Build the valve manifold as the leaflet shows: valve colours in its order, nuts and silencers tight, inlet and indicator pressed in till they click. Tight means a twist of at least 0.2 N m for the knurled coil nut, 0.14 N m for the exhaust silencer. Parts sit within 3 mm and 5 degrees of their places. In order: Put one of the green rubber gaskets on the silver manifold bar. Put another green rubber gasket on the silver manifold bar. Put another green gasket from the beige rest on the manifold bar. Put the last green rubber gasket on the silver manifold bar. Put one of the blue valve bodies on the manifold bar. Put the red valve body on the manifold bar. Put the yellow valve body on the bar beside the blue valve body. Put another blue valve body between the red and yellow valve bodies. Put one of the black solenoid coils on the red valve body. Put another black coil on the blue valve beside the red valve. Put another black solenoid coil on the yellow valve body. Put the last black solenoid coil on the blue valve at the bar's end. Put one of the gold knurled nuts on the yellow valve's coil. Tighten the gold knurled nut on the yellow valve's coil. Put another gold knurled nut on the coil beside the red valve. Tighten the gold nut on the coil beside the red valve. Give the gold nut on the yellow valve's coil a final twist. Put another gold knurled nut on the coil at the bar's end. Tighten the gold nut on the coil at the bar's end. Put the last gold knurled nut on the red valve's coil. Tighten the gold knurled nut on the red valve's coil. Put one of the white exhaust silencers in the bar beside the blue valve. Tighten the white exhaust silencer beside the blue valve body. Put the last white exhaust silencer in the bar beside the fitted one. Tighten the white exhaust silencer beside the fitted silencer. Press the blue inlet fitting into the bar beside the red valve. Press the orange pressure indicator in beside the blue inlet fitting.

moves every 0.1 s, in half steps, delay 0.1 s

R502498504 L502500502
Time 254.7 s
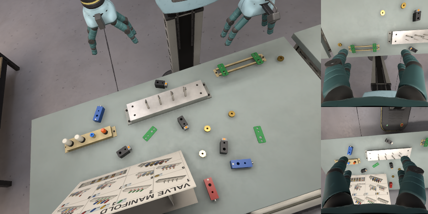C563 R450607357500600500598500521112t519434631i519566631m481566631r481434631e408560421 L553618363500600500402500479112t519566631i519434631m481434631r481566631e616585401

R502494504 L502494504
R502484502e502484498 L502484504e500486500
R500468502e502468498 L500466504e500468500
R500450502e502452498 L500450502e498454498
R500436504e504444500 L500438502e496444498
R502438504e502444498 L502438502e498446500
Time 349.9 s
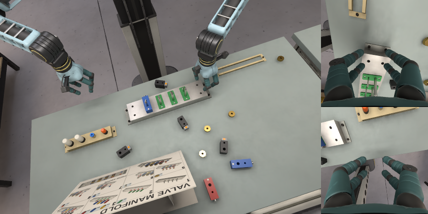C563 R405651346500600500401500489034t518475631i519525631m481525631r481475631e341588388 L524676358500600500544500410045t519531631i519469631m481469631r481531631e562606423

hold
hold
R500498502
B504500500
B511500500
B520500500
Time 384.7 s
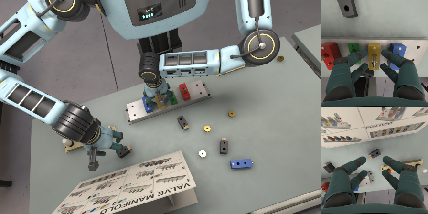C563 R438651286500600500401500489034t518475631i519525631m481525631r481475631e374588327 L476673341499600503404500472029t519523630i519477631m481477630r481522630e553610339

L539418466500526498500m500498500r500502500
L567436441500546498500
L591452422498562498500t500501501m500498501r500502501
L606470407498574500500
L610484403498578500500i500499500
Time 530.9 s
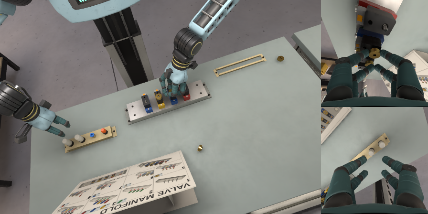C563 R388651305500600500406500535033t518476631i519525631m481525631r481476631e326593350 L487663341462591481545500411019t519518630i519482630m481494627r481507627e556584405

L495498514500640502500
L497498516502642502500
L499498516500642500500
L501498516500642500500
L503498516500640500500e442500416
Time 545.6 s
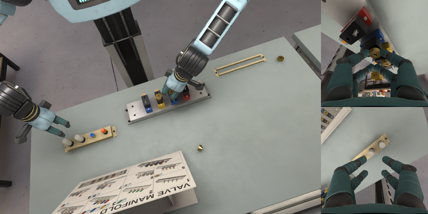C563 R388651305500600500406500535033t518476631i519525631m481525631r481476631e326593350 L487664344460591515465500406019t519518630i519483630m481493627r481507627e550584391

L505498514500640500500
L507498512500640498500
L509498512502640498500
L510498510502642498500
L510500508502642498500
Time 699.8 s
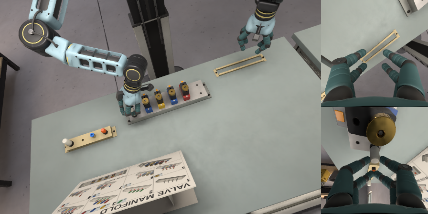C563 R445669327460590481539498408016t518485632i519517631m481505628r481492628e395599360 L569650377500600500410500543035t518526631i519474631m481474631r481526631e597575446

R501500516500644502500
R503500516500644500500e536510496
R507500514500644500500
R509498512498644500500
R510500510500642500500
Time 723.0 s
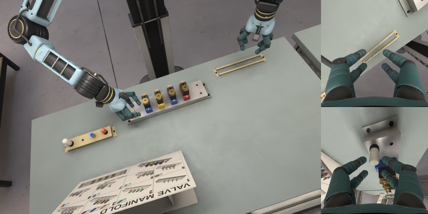C563 R452671328543590500498501600033t518475631i519524631m481524631r481476631e371606378 L568650377500600500410500543035t518526631i519474631m481474631r481526631e597575446

Rt500511500i500488500m500488500r500511500
hold
Rt500511500i500489500m500489500r500511500
Rt500504498i500492497m500493497r500507497
Rt500512494i500479489m500483491r500517491
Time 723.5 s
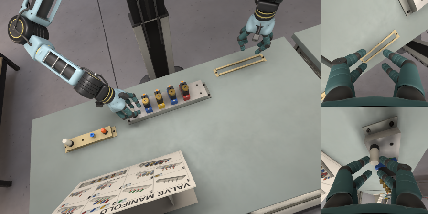C563 R451671328543590500498501600018t518483632i519517632m481513631r481487631e371606378 L568650377500600500410500543035t518526631i519474631m481474631r481526631e597575446

Rt500520489i500468481m500474483r500526484
Rt500521489i500469481
Rt500523489i500467481m500479487r500521487
Rt500522490
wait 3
R498498498500550502500
R496498494500592500500
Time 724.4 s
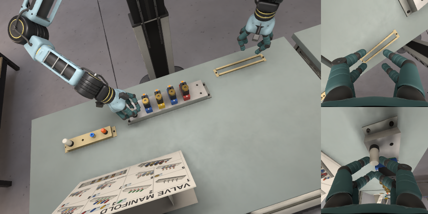C563 R452671328543590500498500600015t518484630i519515631m481505627r481495626e371606378 L568650377500600500410500543035t518526631i519474631m481474631r481526631e597575446

R496496496500588500500
R498496498500552498500
R498496500500518498500
hold
hold
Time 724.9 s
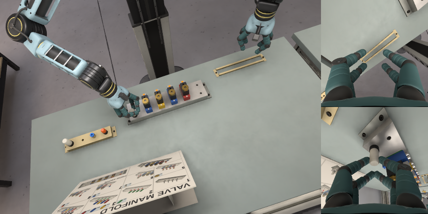C563 R451671327539590482541500591015t518484630i519515631m481505627r481495626e369606381 L568650377500600500410500543035t518526631i519474631m481474631r481526631e597575446

R500498500500518500500
R498498500500532500500
R498496500500530500500
hold
hold
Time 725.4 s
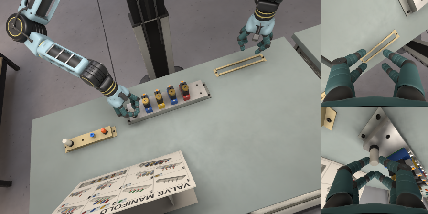C563 R451671326537590478552500585015t517484630i519515631m481505627r481495626e369606381 L568650377500600500410500543035t518526631i519474631m481474631r481526631e597575446

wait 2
R500498500498500500500t501512495i500482492m500489494r500511494
R500498500498498500500t500499500i500499500m500501500r500501500
Rt500498500i500502500m500502500r500498500
R500498502500496502500t500496500i500504500m500504500r500496500
Rt500493500i500507499m500510501r500489501
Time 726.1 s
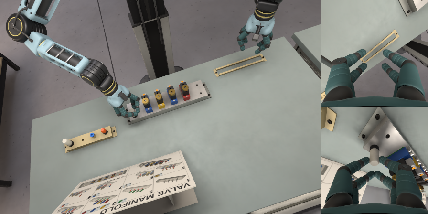C563 R451671326537590477553500585019t517482631i519517631m481507627r481493627e368606381 L568650377500600499410500543035t518526631i519474631m481474631r481526631e597575446

R500500502i500507500m500513503r500487503
R500500502500500500500t501497500i500505500m500512503r500488503
Ri500502500m500509502r500492502
Rr500495501
R498496504m500503501r500497501
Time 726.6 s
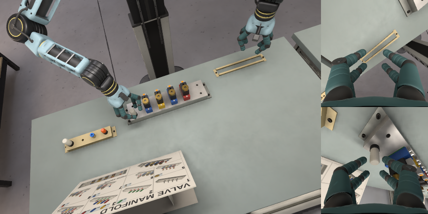C563 R451671326536590477552501585032t518476631i519525631m481521630r481479630e369606381 L568650377500600500410500543035t518526631i519474631m481474631r481526631e597575446

R498484502m500502501r500498501
R496470500t500500501
R480456493
R457452486r500499500
R421464473
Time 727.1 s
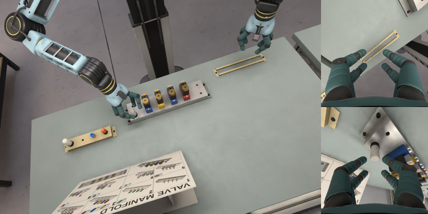C563 R450667326536590477552501585032t518476631i519525631m481524631r481476631e368605381 L568650377500600500410500543035t518526631i519474631m481474631r481526631e597575446

R390482461500498498500
R368500450
R359506446500498500500
R357508446500498500500
R357508446
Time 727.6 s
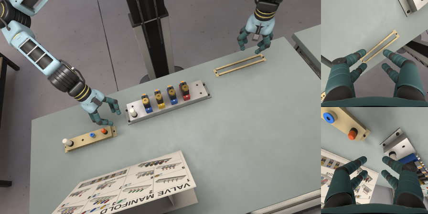C563 R428663317537590478551500586032t518476632i519525631m481524631r481475631e359595386 L568650377500600500410500543035t518526631i519474631m481474631r481526631e597575446

R357508446500498500500
R357508446
R360508448498498502500
R366508452498498502500
R390506461
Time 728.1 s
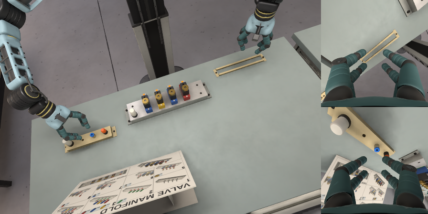C563 R398665305538590479550499587032t518476632i519525631m481524631r481475631e358592388 L568650377500600500410500543035t518526631i519474631m481474631r481526631e597575446

R419506474
R455502486
R480500495500500502500
hold
hold
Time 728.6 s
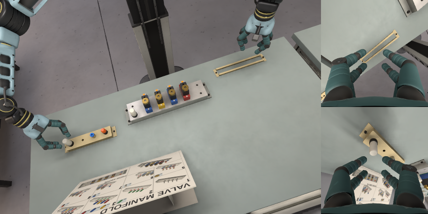C563 R381666299538590479549500587032t518476632i519525631m481524631r481475631e360595385 L568650377500600500410500543035t518526631i519474631m481474631r481526631e597575446

hold
hold
hold
R502498504
hold
hold
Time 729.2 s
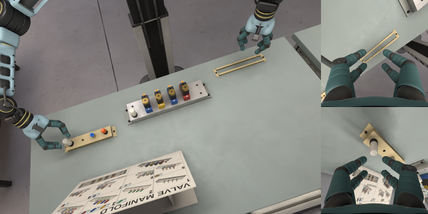C563 R381666299538590479549500587032t518476632i519525631m481524631r481475631e360595385 L568650377500600500410500543035t518526631i519474631m481474631r481526631e597575446

hold
R504504500t500498499i500502500m500502500r500499500
R506512498498498500500
R506526498t500498500i500501500
R504536500
R502534502500500500500
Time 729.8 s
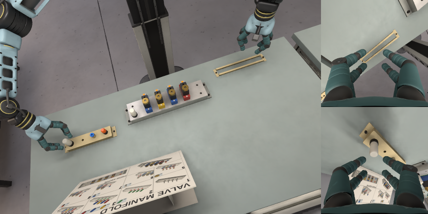C563 R382668299538590479548501588036t518474631i519526631m481526631r481475631e361596384 L568650377500600500410500543035t518526631i519474631m481474631r481526631e597575446

R500522502
R500510502
hold
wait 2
Rt500506500i500495500m500494500r500506500
Rt500512500i500489500m500488500r500512500
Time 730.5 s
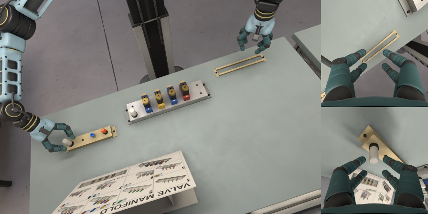C563 R382673299538590479548500588036t518473631i519526631m481526631r481474631e363599383 L568650377500600500410500543035t518526631i519474631m481474631r481526631e597575446

Rt500512500i500489500m500488500r500512500
Rt500505500i500492500r500507500
Rt500503498i500496498m500496498r500504498
Rt500506497i500491496m500493496r500506497
Rt500509496i500488495m500491495r500509496
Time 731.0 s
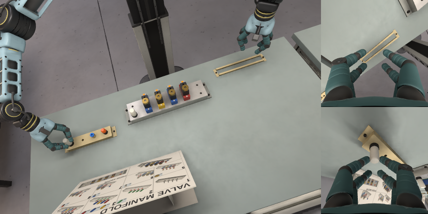C563 R382673299538590479548500588019t518483632i519518631m481514631r481486631e363599383 L568650377500600500410500543035t518526631i519474631m481474631r481526631e597575446

R500494502t500508497
R502488502i500487496m500495499r500506498
R504480504500492500500t500508498r500503499
R510474508500480500500t500505499i500491497m500501501r500499501
R521472513500452500500t500503500i500494499m500504502r500496502
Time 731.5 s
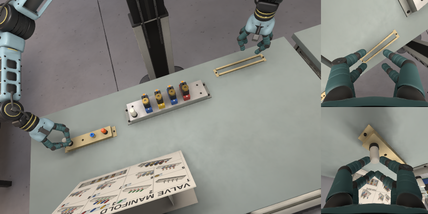C563 R382672299538590479548500588017t518484630i519517631m481507628r481493628e363598383 L568650377500600500410500543035t518526631i519474631m481474631r481526631e597575446

R535472520500422500500t500504499i500494498
R547474524500398500500
R555476528500384500500i500493498m500500499r500500499
R557476529502378500500t500506498i500491497m500498499r500502499
R559476531502374500500i500490496m500497498r500503498
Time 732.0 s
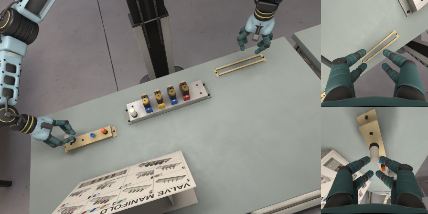C563 R389667303543590502494501600018t518484631i519518631m481510629r481490629e369599377 L568650377500600500410500543035t518526631i519474631m481474631r481526631e597575446

R560476533502374502500t500507497i500489496m500496498r500504498
R560476533500374502500t500508497i500487495m500496498r500504498
R560476533500374502500m500496499
R562478533500374500500t500508497r500503499
R562478533502374502500
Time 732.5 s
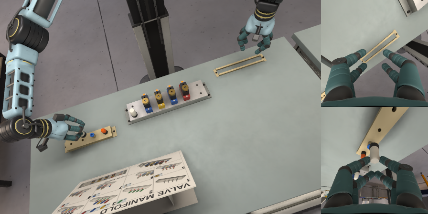C563 R401662310524590535417501556017t518484631i519517631m481507627r481493627e382599366 L568650377500600500410500543035t518526631i519474631m481474631r481526631e597575446

R562478535502374502500
R560476535502376502500
R562476537502376500500e515486487
R560478537502376500500e507472488
R560478537502376500500e503464488
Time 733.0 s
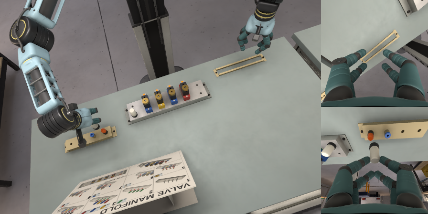C563 R413657316485590541406499467017t518484631i519517631m481506628r481493628e387597362 L568650377500600500410500543035t518526631i519474631m481474631r481526631e597575446

R558482539502376500500e502470490
R556486540502376500500
R554498540502376500500
R554508540502378500500
R552518538502378500500
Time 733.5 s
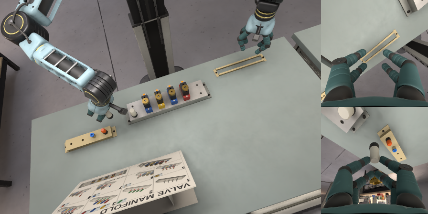C563 R425654323458590513470499405017t518484631i519517631m481506628r481493628e386592361 L568650377500600500410500543035t518526631i519474631m481474631r481526631e597575446

R552524538502378500500
R550528536502376500500
R548530538502378498500
R546530536502380498500
R542530534502388498500
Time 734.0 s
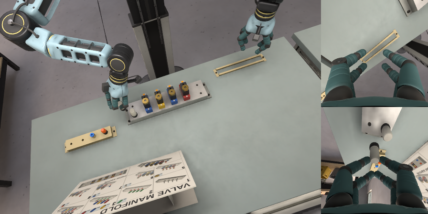C563 R437659330464590475557500418016t518485631i519517631m481506628r481493628e384591362 L568650377500600500410500543035t518526631i519474631m481474631r481526631e597575446

R533528527500412500500
R521522519500440500500
R510514510500468500500
Rt500506498i500489496m500499500r500501500
Rt500503499i500493497m500503501r500497501
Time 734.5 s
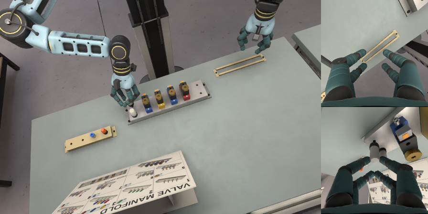C563 R444665335484590459594501465016t518485630i519517631m481506628r481493628e380591364 L568650377500600500410500543035t518526631i519474631m481474631r481526631e597575446

R498500502i500494498m500504501r500496501
Rm500504501
Rr500498501
hold
hold
R498500500
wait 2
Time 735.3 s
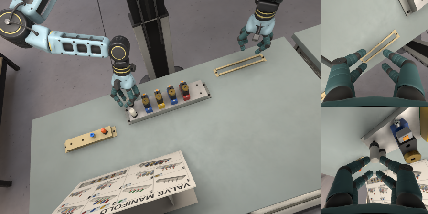C563 R444665334485590459594500467017t518484631i519517631m481511629r481489629e380591364 L568650377500600500410500543035t518526631i519474631m481474631r481526631e597575446

hold
R498500502
R496504504498500500500
R496508504
R498512504
R498514502
R498514502
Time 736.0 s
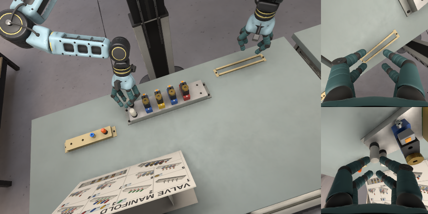C563 R444667335485590458594500467017t518484631i519517631m481511629r481489629e380592364 L568650377500600500410500543035t518526631i519474631m481474631r481526631e597575446

R498514502
R500512502
R500508502
R498504502i500493498m500499500r500501500
Rt500504499i500492497m500498499r500502499
R498500502t500505499i500490497m500497499r500503499
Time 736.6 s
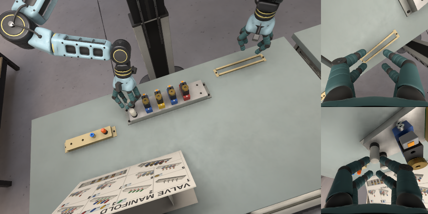C563 R444669335485590458594500467017t518484631i519517630m481511629r481489629e380593364 L568650377500600500410500543035t518526631i519474631m481474631r481526631e597575446

Rt500506499m500497499r500503499
hold
R498500502
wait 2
R494500504500546500500t500506498i500489496m500499499r500501499
R488500507500594498500t500507498i500488496m500497499r500503499
R488500511500632500500t500507497i500486495m500496498r500504498
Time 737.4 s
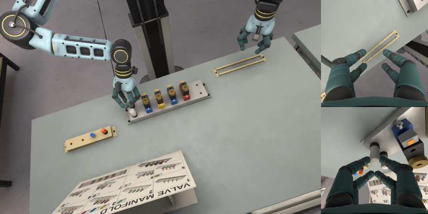C563 R443669335480590461589500455017t518484631i519517631m481507628r481492628e381593364 L568650377500600500410500543035t518526631i519474631m481474631r481526631e597575446

R489500513498642500500m500497499
R491500514498644502500
R493500516498644500500
R497500518500642500500e534518494
R499500518500642500500e520510497
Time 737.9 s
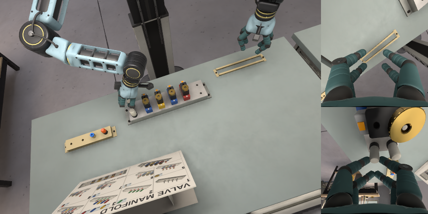C563 R441669338456590497506500400016t518484631i519516630m481507628r481493628e393600361 L569650377500600500410500543035t518526631i519474631m481474631r481526631e597575446

R503500516500642500500
R507500516500644500500
R509500514500644500500
R510500510500644500500
R510500508500644500500
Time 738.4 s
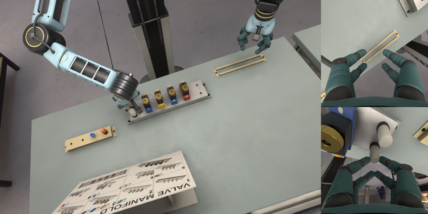C563 R443669342476590538416500446016t518484631i519516630m481507628r481493628e393603362 L568650377500600500410500543035t518526631i519474631m481474631r481526631e597575446

R512500503500644500500
R512498499500644500500
R512498497500644500500
R510500494500644500500
R508500492500644500500
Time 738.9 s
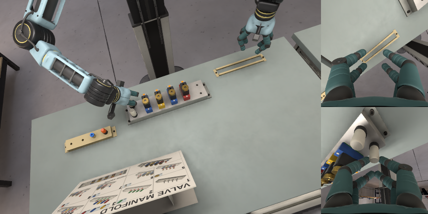C563 R447669342521590539412500547016t518484631i519516630m481507628r481493628e381605369 L568650377500600500410500543035t518526631i519474631m481474631r481526631e597575446

R505498488498644498500
R501498488498644498500
R497500486498644498500
R495498486500644498500i499489496
R491498488500644498500
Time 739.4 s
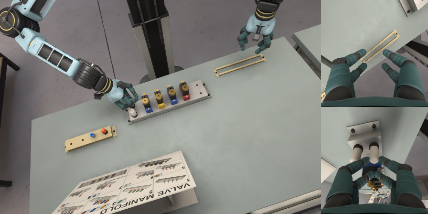C563 R449669339544590501499500600016t518483631i519516630m481507628r481493628e366600381 L569650377500600500410500543035t518526631i519474631m481474631r481526631e597575446

R490498490498642498500
R488498493498642498500i499488495
R488498495498636498500
R490498496496598498500
R492498500496552500500i499487495
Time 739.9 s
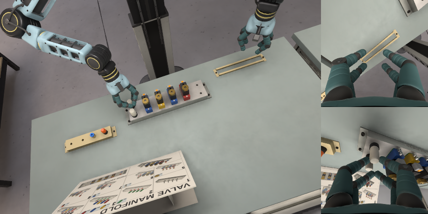C563 R447669335524590463585499553016t518484631i519517630m481507628r481493628e364603385 L569650377500600500410500543035t518526631i519474631m481474631r481526631e597575446

R496498502t501508498i499487495
Ri499487495
Ri498487495
Rt500506498i499490496m500498499r500502499
R496496506500496502500t500502499i500496499m500499500r500501500
R498496508502488502500t500499500i500501500m500501500r500499500
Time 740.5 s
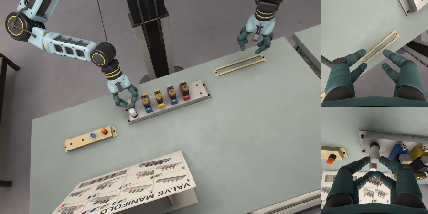C563 R446669335518589459592499540017t518485631i519517631m481507628r481493628e366607385 L568650377500600500410500543035t518526631i519474631m481474631r481526631e597575446

R500494510502450502500t500496500i500503500m500503500r500497500
R505494512502410502500t500495500i500504500m500505500r500495500
R505494512500378500500t500492500i500508500m500512502r500488502
R504496510500364500500t500494500i500504500m500513503r500487503
R504496508498360498500t500497500m500511502r500489502
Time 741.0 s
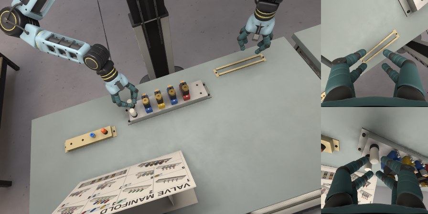C563 R447669337531591471568500573028t518478631i519523631m481512628r481488628e363601385 L568650377500600499410500543035t518526631i519474631m481474631r481526631e597575446

R504496510498358498500
R503496512500358498500m500504501r500496501
R501496514500358498500
R499496514500358498500
R495498512500358498500
